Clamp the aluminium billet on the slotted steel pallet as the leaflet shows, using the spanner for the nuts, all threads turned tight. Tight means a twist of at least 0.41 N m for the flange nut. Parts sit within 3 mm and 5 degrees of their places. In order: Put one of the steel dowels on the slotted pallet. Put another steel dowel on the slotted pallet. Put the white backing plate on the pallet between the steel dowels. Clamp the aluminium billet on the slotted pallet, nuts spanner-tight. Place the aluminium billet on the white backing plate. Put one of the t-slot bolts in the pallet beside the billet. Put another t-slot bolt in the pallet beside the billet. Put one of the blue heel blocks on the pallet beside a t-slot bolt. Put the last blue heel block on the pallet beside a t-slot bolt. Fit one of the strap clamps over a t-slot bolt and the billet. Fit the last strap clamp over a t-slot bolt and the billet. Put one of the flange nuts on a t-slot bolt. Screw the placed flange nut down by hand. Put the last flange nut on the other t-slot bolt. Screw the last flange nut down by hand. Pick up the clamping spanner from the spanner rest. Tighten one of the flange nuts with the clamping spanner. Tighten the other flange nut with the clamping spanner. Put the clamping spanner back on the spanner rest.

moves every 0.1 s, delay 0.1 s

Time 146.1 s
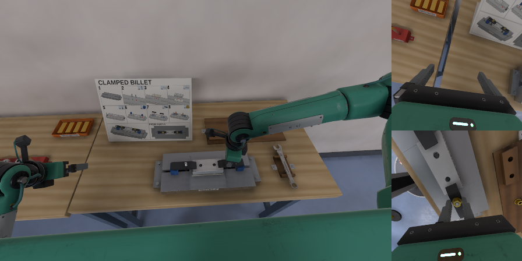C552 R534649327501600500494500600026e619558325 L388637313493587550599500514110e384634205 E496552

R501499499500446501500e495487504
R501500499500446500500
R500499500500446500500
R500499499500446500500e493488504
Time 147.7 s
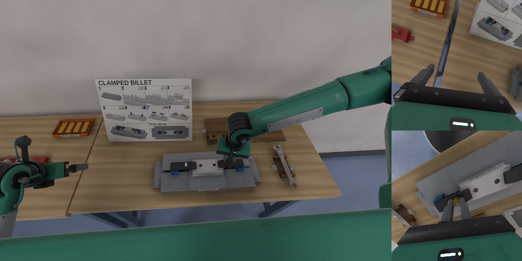C552 R534649327501600500404501527017e616550327 L388637313493587550599500514110e384634205 E496552

R500500499500554500500
R501500499501554500500e504511497
R501500499501554500500
R500500499500554500500e505510497
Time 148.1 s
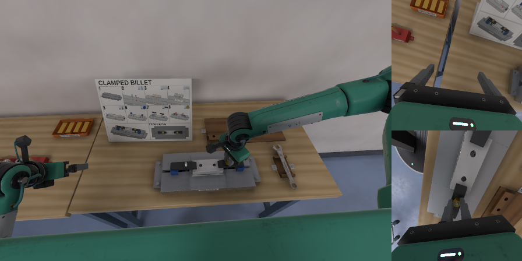C552 R534649327501600500454501589017e619556325 L388637313493587550599500514110e384634205 E496552

R500500499500555500500
R501500499500555500500
R501500498500554500500e505512496
R501500498500554500500
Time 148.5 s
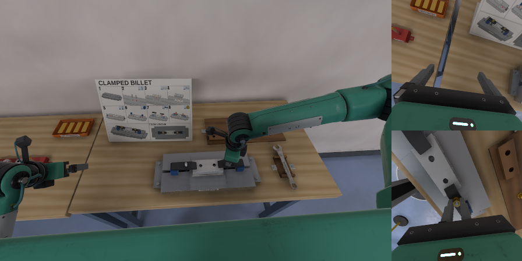C552 R534649328501600500535500594017e621561324 L388637313493587550599500514110e384634205 E496552

R500500499500554500500e503510497
R500500499500554500500
R500500498500554500500e503509497
R500500498500555500500
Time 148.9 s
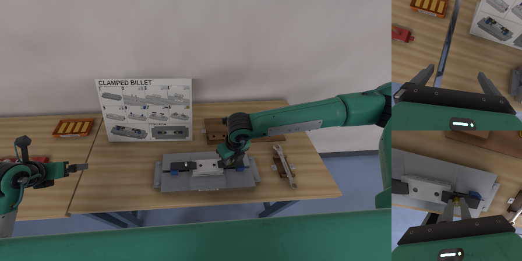C552 R534649328501600500593499537017e622566322 L388637313493587550599500514110e384634205 E496552

R500500499500555500500
R500500499500554500500e503512496
R500500499500552500500
R501500498500542500500
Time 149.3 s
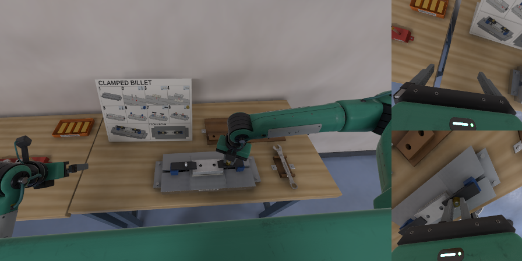C552 R534649328501600500585499447017e624572320 L388637313493587550599500514110e384634205 E496552

R501500498500530500500e501505498
R500500499500517500500
R500500499500506500510
R500500499500500500509
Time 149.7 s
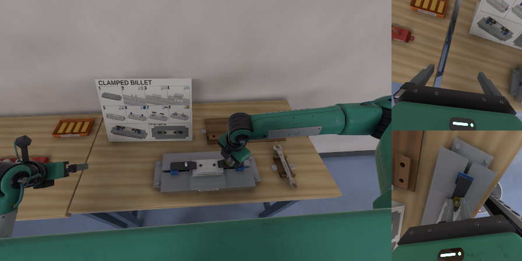C552 R534649328501600500559500419017e624574319 L388637313493587550599500514110e384634205 E496552

hold
R500499499500500500500
R501499499
hold
hold
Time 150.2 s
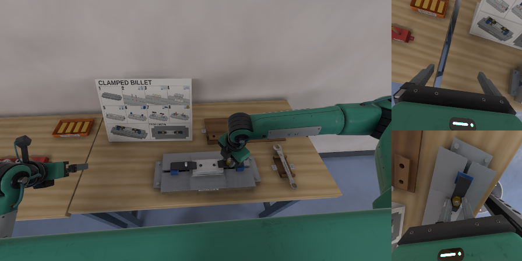C552 R534649327501600500559499419026e624574319 L388637313493587550599500514110e384634205 E496552

hold
R500499499500486501500
R500499499500471501500
R500499499500459500500e498491504
R500500499500450500500
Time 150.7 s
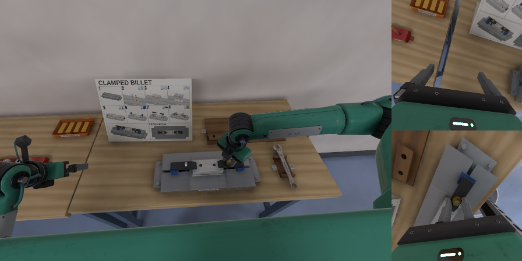C552 R534649327500600500580500440026e624572320 L388637313493587550599500514110e384634205 E496552

R500500499500447500500e497488505
R500499499500446501500
R500499500500446501500e497489504
R501499500501446500500
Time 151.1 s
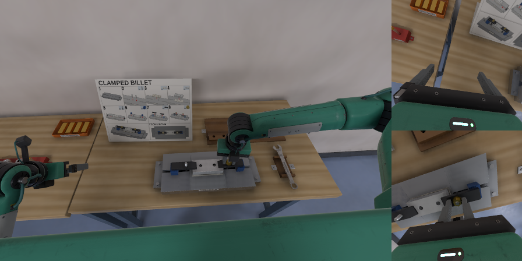C552 R534649327500600499600500507026e623568321 L388637313493587550599500514110e384634205 E496552

R501499499501446500500e495487505
R500499499500446501500
R500499499500446500500
R500499499500446500500e496490504
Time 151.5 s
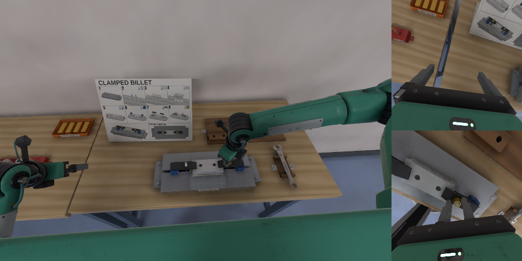C552 R534649328500600500562500578026e622563323 L388637313493587550599500514110e384634205 E496552

R500499499500446501500e496486504
R501500499500446500500
R501499499501446500500
R500499499500446501500e495489504
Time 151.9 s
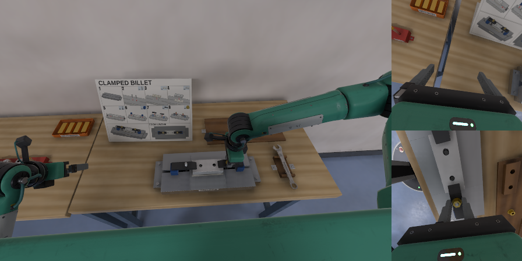C552 R534650327501600500474500597026e619557325 L388637313493587550599500514110e384634205 E496552

R500499499500446500500
R500499500501446500500
R500499499500446500500e493489504
R501499499500448500500
